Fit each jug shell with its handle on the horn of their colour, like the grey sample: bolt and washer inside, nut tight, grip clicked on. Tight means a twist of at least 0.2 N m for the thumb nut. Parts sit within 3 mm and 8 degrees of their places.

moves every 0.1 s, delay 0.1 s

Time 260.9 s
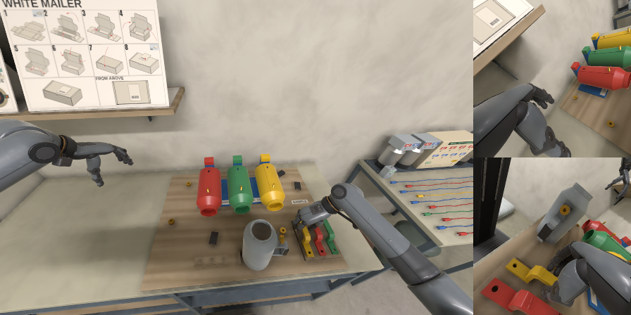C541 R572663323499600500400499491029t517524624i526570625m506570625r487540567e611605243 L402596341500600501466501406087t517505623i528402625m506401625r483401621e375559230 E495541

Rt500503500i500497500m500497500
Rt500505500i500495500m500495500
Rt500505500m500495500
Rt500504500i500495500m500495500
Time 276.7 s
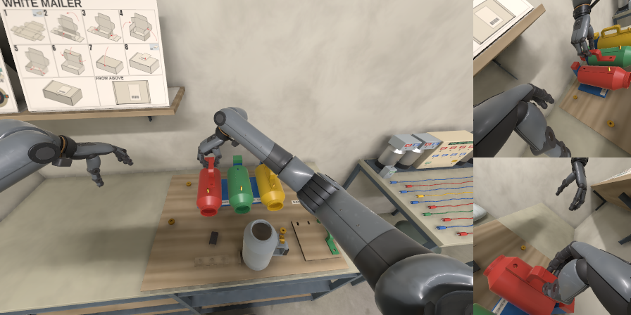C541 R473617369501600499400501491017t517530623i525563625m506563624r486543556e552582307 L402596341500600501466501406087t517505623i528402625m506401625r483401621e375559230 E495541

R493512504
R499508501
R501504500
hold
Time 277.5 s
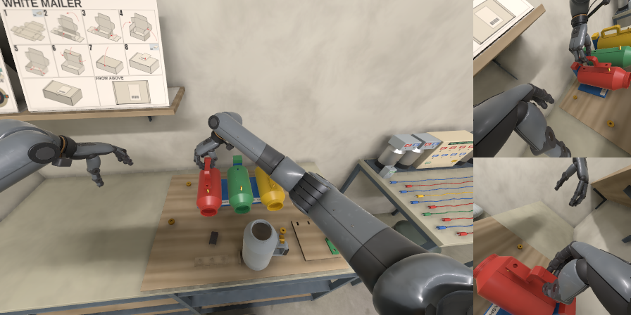C541 R471621370500600500400500491017t517530623i525563625m506563624r486543556e550582307 L402596341500600501466501406087t517505623i528402625m506401625r483401621e375559230 E495541

R499502497499498500500
R499504497499498500500
R499506498
R500509499500499499500
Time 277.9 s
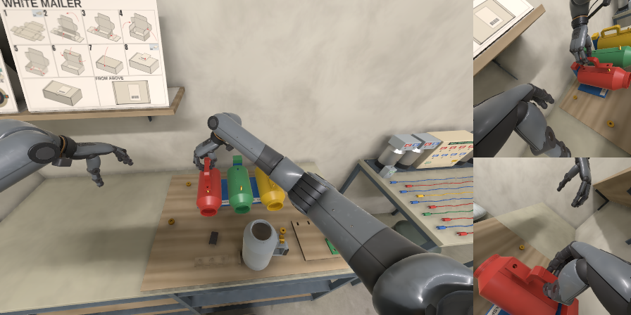C541 R470623369500600499401500489017t517530623i525563625m506563624r486543556e549583307 L402596341500600501466501406087t517505623i528402625m506401625r483401621e375559230 E495541

R500511500
R500511500
R501509500
R501506500
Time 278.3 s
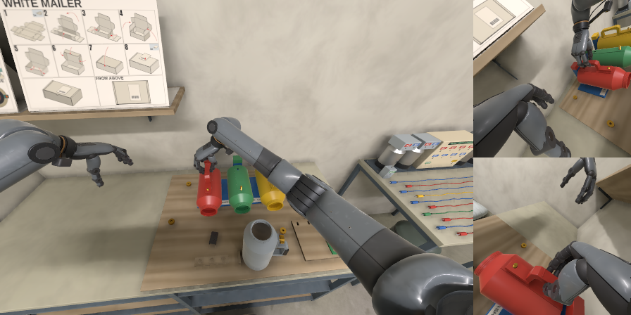C541 R470627369501600499401501488017t517530623i525563625m506563624r486543556e548584306 L402596341500600501466501406087t517505623i528402625m506401625r483401621e375559230 E495541

hold
hold
hold
R500501501
R500501501500501500500
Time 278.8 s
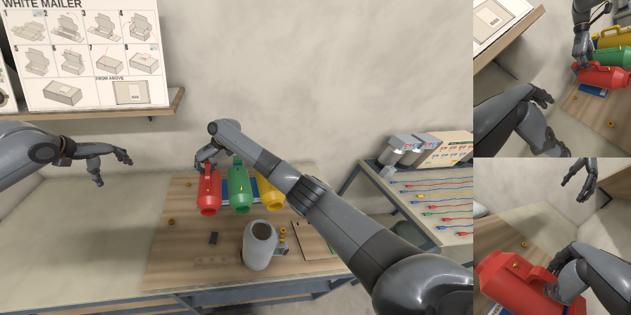C541 R470628369501600499401501488017t517530623i525562625m506563624r486543556e548584306 L402596341500600501466501406087t517505623i528402625m506401625r483401621e375559230 E495541

R501501501t501514496i499491497m500494498
R501501501t500505499i500497499m500498499
Rt500499500i500501500m500501500
Rt500499500i500502500
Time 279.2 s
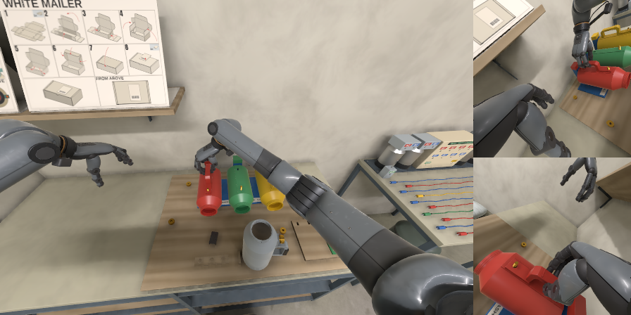C541 R470628369501600499401500489018t517529623i525563625m506563624r486543556e548584306 L402596341500600502466501406087t517505623i528402625m506401625r483401621e375559230 E495541

Rt500499500i500502500m500502500
Rt500498500i500502500m500503500
Rt500494500i501507500m500506500r500499502
Rt500494500m500506500r500499505
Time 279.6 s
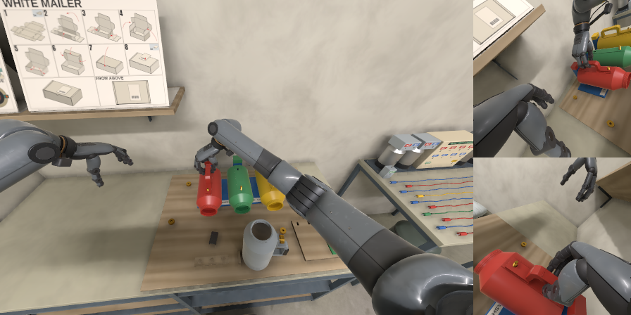C541 R470628369501600499401501489023t517526623i525566625m506566624r486543556e548584306 L402596341500600501466501406087t517505623i528402625m506401625r483401621e375559230 E495541

Rt500497500r500499505
Rt500499500r500499505
R500499500r500499505
R500496500r500499505
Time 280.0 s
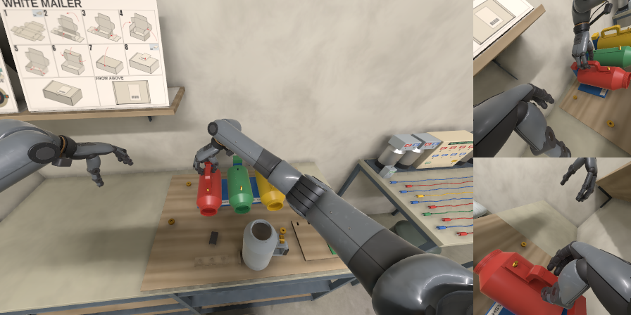C541 R470628369501600499401501489033t517522623i526571625m506571624r487541562e548584306 L402596341500600501466501406087t517505623i528402625m506401625r483401621e375559230 E495541

R500493500
R500487500
R500484500
R500485500
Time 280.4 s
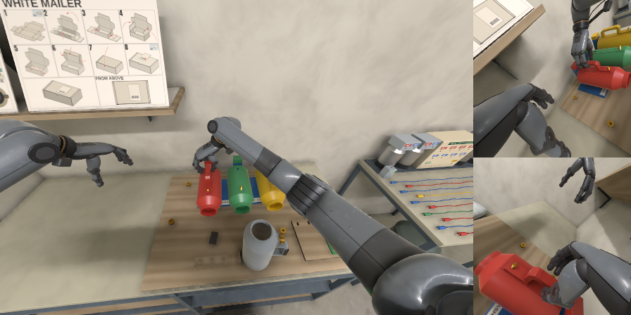C541 R470624369501600499401501489033t517522623i526572625m506572624r487541566e549582307 L402596341500600501466501406087t517505623i528402625m506401625r483401621e375559230 E495541

R500490500
R501495500
hold
hold
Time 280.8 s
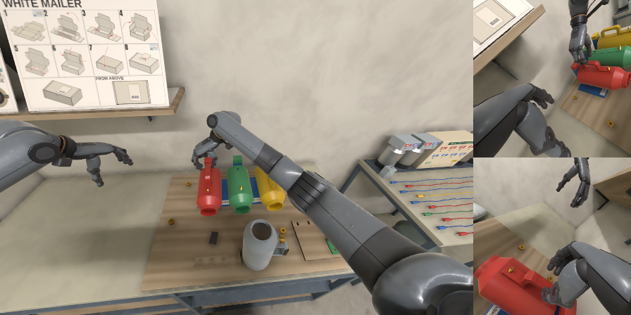C541 R470620370501600499401501489033t517522623i526572625m506572624r487541566e549581307 L402596341500600501466501406087t517505623i528402625m506401625r483401621e375559230 E495541

hold
hold
R505499497t500502501i500498500m500498501
R513498495t500504500i500497500m500499500
R525498491t500501500i500498500m500499500
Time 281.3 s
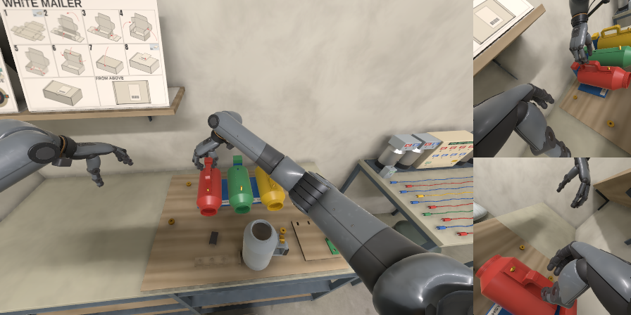C541 R473620369501600499401501489030t517523624i526570625m506570625r487541566e552583307 L402596341500600501466501406087t517505623i528402625m506401625r483401621e376559230 E495541

R536498487t500501500m500499500
R544502484
R548506482
R550509481
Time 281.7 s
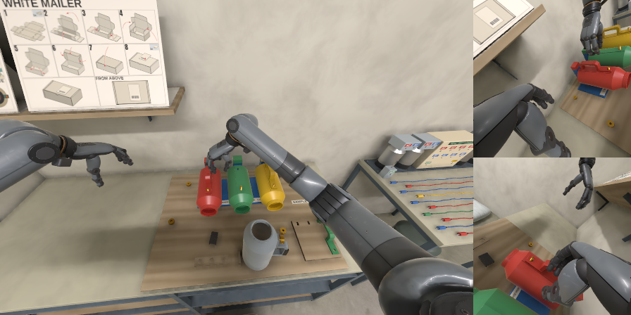C541 R490621363500600499401500490029t517524624i526569625m506570625r487541566e568592301 L402596341500600501466501406087t517505623i528402625m506401625r483401621e375559230 E495541

R550509481
R550510481
R550510481
R550510482
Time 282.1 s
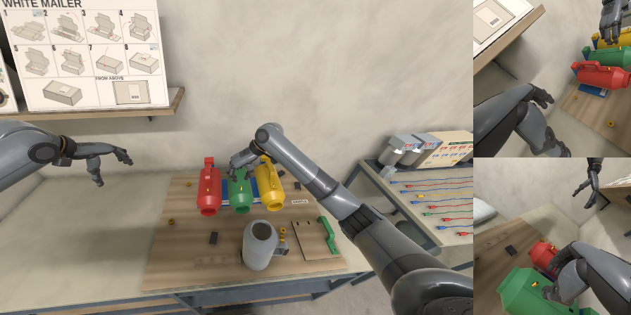C541 R512625355500600500401500490029t517524624i526569625m506570625r487541566e586598291 L402596341500600501466501406087t517505623i528402625m506401625r483401621e375559230 E495541

R550510482
R550510482
R549510481
R549511481
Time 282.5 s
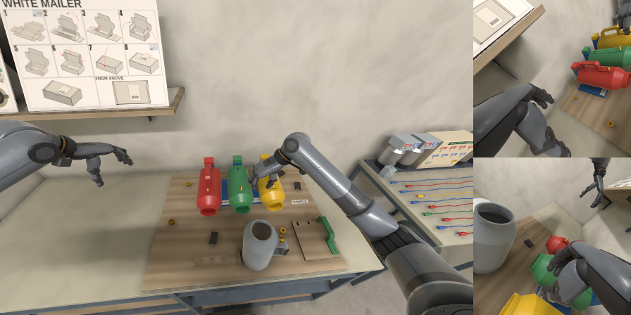C541 R533629347500600500401500490029t517524624i526569625m506570625r487541566e600600278 L402596341500600501466501406087t517505623i528402625m506401625r483401621e375559230 E495541

R548512482
R548513482
R548515482
R547517483
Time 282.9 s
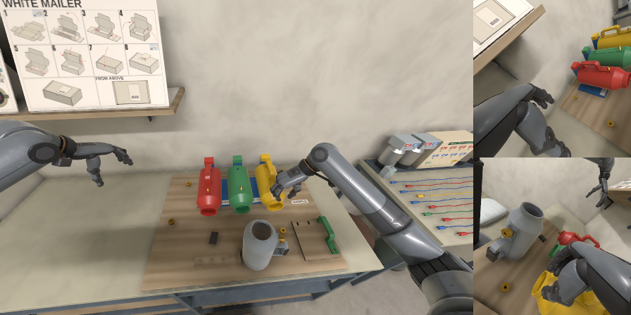C541 R554635339500600499400499490029t517524624i526569625m506570625r487541566e611599264 L402596341500600501466501406087t517505623i528402625m506401625r483401621e375559230 E495541

R546519483
R546519483500500500500
R546520483
R546520483
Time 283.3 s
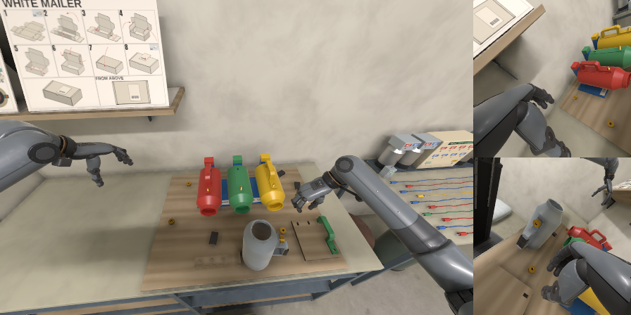C541 R575643332499600500400499490029t517524624i526569625m506570625r487541566e617597252 L402596341500600501466501406087t517505623i528402625m506401625r483401621e375559230 E495541

R546520483
R542519484
R536518486
R525514491
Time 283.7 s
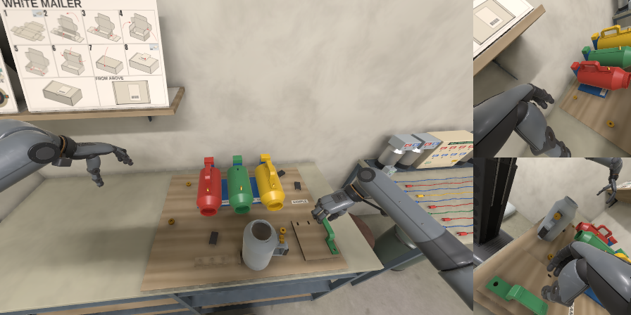C541 R593652325499600500400499490029t517524624i526569625m506570625r487541566e619595244 L402596341500600502466501406087t517505623i528402625m506401625r483401621e375559230 E495541

R515509495
R506504497
R502501499
R500500500
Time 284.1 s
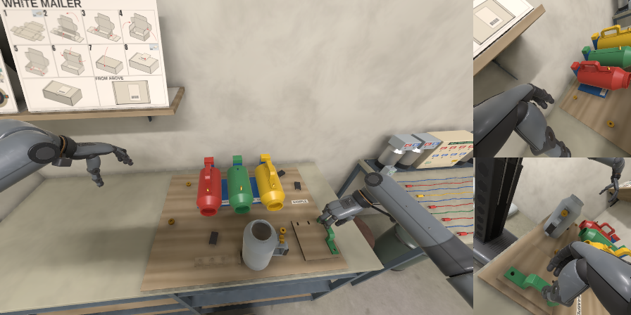C541 R597654323499600500400499490029t517524624i526569625m506570625r487541566e619595243 L402596341500600501466501406087t517505623i528402625m506401625r483401621e375559230 E495541

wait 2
R500503501
R500506502
R500511503
R500514503
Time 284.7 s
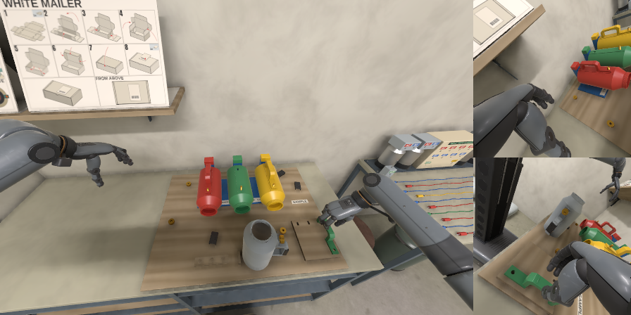C541 R597657324499600500400499490029t517524624i526569625m506570625r487541566e619596244 L402596341500600502466501406087t517505623i528402625m506401625r483401621e375559230 E495541

R500516502
R500515501
R500511500
R500506500
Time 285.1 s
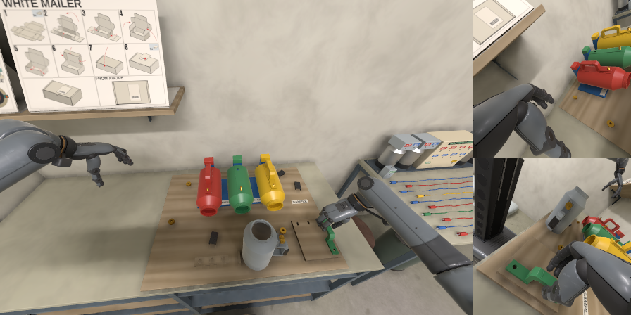C541 R597663325499600499400499490029t517524624i526569625m506570625r487541566e617598245 L402596341500600501466501406087t517505623i528402625m506401625r483401621e375559230 E495541

hold
hold
Rt500503500i500497500m500497500
Rt500505500i499494500m500495500
Rt500505500m500495500
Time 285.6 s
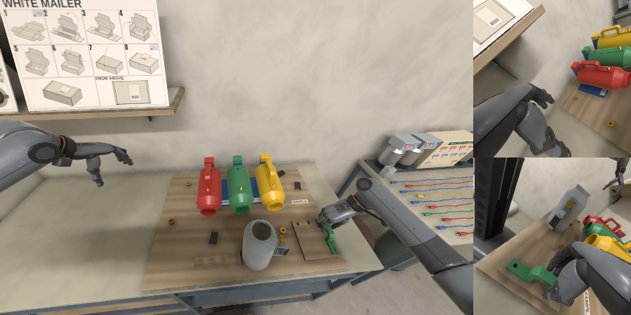C541 R597664325499600500400499490026t517526624i525568625m506568625r487541566e617598245 L402596341500600501466501406087t517505623i528402625m506401625r483401621e375559230 E495541

Rt500505500i499494500m500495500
Rt500500499i500499500m500495500
Rt500504499i500497499m500498499
Rt501512497i500494498m500496498r500500498
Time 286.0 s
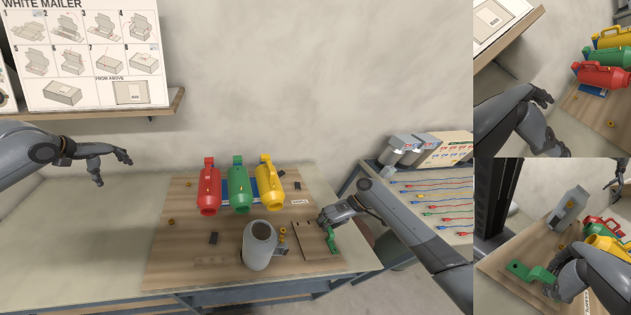C541 R597663325499600500400499490020t516527624i525564625m506563625r487541566e617598245 L402596341500600501466501406087t517505623i528402625m506401625r483401621e375559230 E495541

Rt502520494i499491497m500494496r500500497
Rt502521493i499490497m500492496
Rm500491497r500500497
Rt503519494i499489497m500491497r500500497
